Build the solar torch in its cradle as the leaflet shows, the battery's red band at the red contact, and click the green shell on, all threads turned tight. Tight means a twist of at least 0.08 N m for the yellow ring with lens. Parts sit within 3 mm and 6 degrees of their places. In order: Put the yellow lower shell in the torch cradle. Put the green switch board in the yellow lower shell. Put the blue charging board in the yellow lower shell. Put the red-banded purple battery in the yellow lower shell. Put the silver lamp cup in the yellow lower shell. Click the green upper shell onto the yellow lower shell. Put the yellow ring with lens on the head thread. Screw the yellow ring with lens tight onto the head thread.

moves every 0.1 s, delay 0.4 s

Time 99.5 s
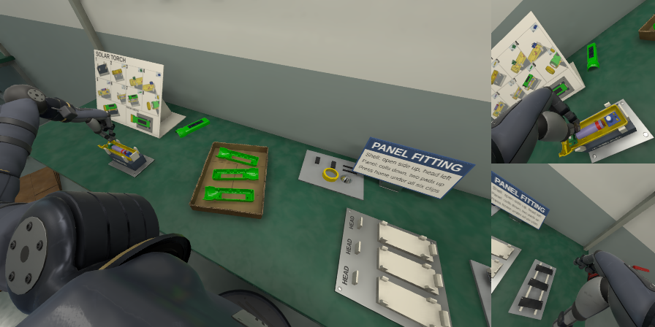C548 R645565237500600500560500580096t515488623i521606624m504606625r487607622l472604602e604532144 L380610378504600499461501408000t513459625i517449625m506456569r490459561l479460556e381581283 E537548

hold
hold
Lr500500501
Ll500500501
Lm500500501
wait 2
Lt501497499
Li500498500
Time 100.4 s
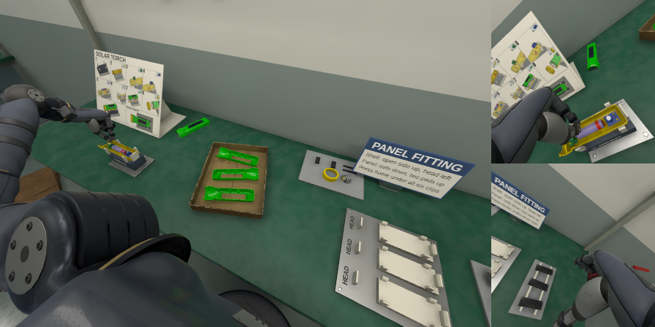C548 R645565237500600500560500580096t515488623i521606624m504606625r487607622l472604602e604532143 L380610378504600499461501408000t513461625i517450625m506456574r490459565l479461559e381581283 E537548

hold
hold
hold
Lm500500499
Ll500500499
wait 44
Li500497501
hold
Lt501496498i500499499r500500499
Lt502490496i502508496m500500498r500500498l501499499 B500500501
Lt503480491i504518491m500500497r500500497l501499498 B500500510
Lt502491497i501505498m500500497r500500497l501499497 B500500525
R499500501 L499500499t502497499i502499500m500500497r500500497 B500500543
R499499502 L498501499m500500497r500500497l500500498 B500500556
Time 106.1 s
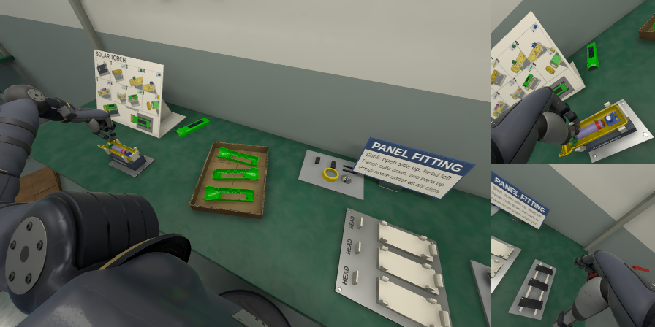C548 R645565237500600500560500580096t515488623i521606624m504606625r487607622l472604602e604532143 L380610378504600499461501408000t513460624i518449626m506456573r490459565l478461558e381581283 E537548

Lm500500497r499499498l500500498 B500500565
R500500501 L499500500m500500499l500500499 B500500568
B500500568
Lm500500501 B500500563
Ll500500501 B500500554
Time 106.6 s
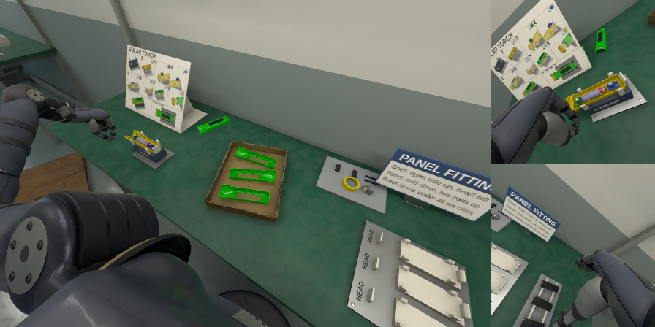C548 R645565238500600500560500580096t515488623i521606624m504606625r487607622l472604602e603532141 L379610378504600499461500408000t513458623i519448626m506456568r491459560l479460555e383580286 E537548

R500500499 Lr500500501 B500500540
L501500500 B500500524
hold
R501500498 L502499501
hold
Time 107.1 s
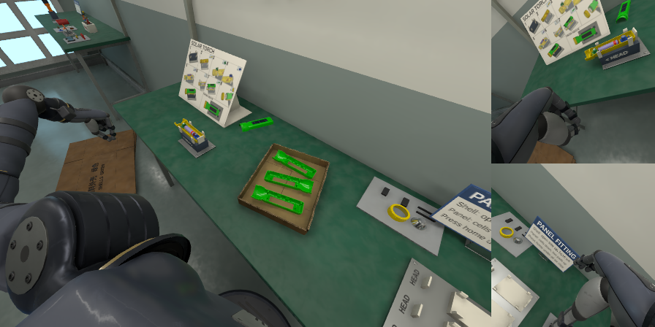C548 R645565238500600500560500580096t515488623i521606624m504606625r487607622l472604602e604532142 L379610378504600499461501408000t513458623i519448626m506456568r490459560l478460554e382581285 E537548

hold
hold
hold
Rm500497500
Ri498500500m500480498r500487501l500497502
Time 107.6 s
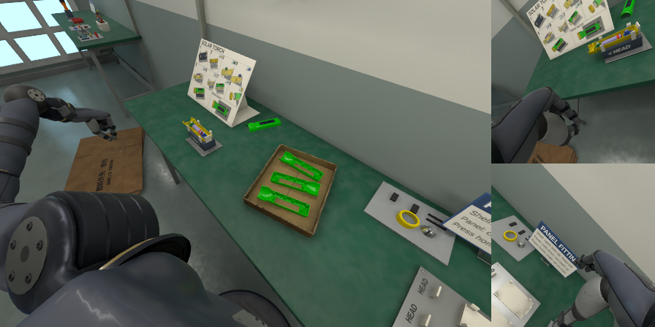C548 R645565237500600500560500580096t515488623i521606624m504606625r487607622l472604602e604532144 L380610378504600499461501408000t513458623i519448626m506456568r490459561l478460555e381580283 E537548

Ri496500500m500453483r500460494l502476507
Ri495500500m502445459r502440468l506444494
Rm503462455r503451451l507440465
Ri498500500m502486469r503477455l504464454
Rl501493468
Rm500500496r500500492l500501486
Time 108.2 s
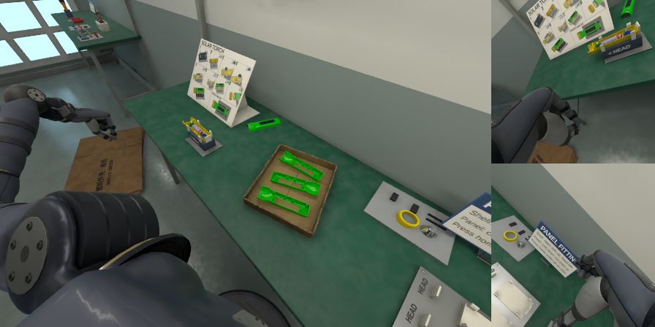C548 R645565237500600500560500580084t515488623i518605624m504569615r487576619l473587609e604532144 L380610378504600499461501408000t513458623i519448626m506456568r490459561l478460555e381580283 E537548

Rr500500497 Li500503499
Rl501500497e504510500
Re510522503
Re512528504
Re511526505
